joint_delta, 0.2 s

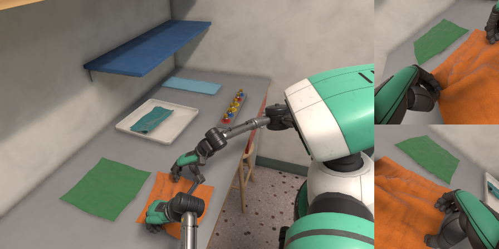R joints 70 50 -63 121 42 -77 64, 527 -108 25, -2 11 -99, 100 6 -1, 60, tips 15 9 124, 21 85 125, 4 85 125, -13 85 122, -28 87 109. L joints 70 50 -65 125 38 -78 67, 515 90 35, 4 -11 -99, -100 8 -5, 0, tips 15 -52 119, 22 -59 125, 4 -56 125, -12 -52 122, -28 -54 109. Torso joints 152. Base. Camera 213 526 760, 35 -75 -56, -92 -40 -5

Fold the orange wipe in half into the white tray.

R506505490503500505506508t500496500i500503500m500504500r500504500l501503500 L502501501502501498500500t508466474i497529485m501514493r500500500l500499500 T499 B500500500
